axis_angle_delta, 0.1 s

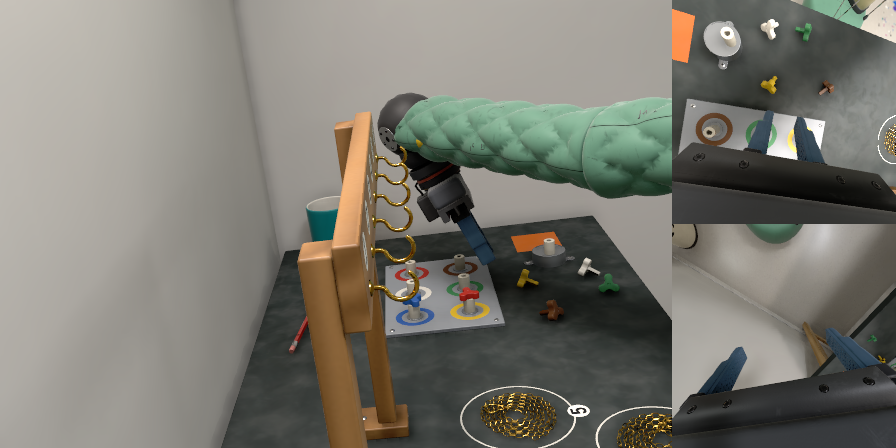R 637 -74 267, 0 0 -100, 0 100 0, 110. L 955 319 70, -38 -19 -91, -67 73 13, 30. Camera 273 1121 499, 74 -59 -32, -66 -74 -15

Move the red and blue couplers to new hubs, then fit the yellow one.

right position: 0.0 0.0 0.0; rotation: 0.70 -0.72 0.03 0.1
left position: -1.0 -3.2 -0.4; rotation: -0.44 0.15 -0.89 16.7
